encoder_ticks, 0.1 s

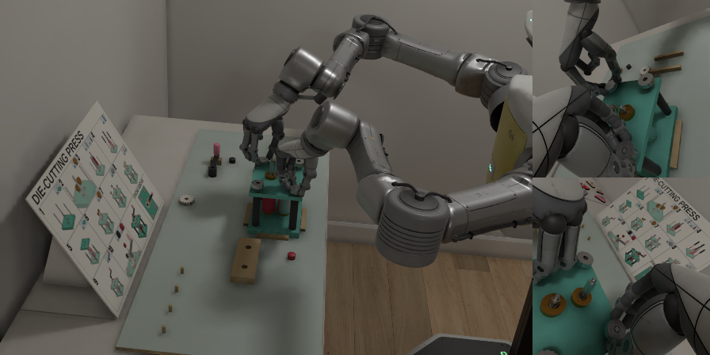R joints 85 52 -73 111 69 -61 47, 667 -43 140, -1 0 -100, 80 61 -1, 20, tips 16 33 134, 26 69 135, 6 68 135, -11 44 68. L joints 82 62 -71 128 71 -59 44, 581 76 138, 0 2 -100, -69 73 1, 20, tips 16 -34 134, 25 -70 136, 6 -68 135, -11 -44 68. Torso joints 586. Base. Camera 561 1414 958, 6 -86 -51, -99 -10 5
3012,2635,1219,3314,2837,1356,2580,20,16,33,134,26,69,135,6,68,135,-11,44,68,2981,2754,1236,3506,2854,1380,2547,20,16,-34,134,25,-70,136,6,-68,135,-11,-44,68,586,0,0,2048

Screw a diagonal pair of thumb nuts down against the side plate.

3027,2593,1196,3344,2711,1187,2921,5,17,45,131,25,63,133,6,63,133,-11,44,66,2988,2753,1265,3419,3121,1443,2107,5,17,-45,131,24,-62,134,6,-63,133,-11,-44,65,586,0,0,2048
